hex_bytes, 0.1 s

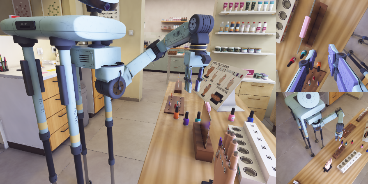R 237 201 649, 1 100 -1, -99 1 -14, 29. Base. Camera 451, 1 33 94, 100 -2 0

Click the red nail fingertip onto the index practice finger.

6FB7C187C7FD802748C20800800800
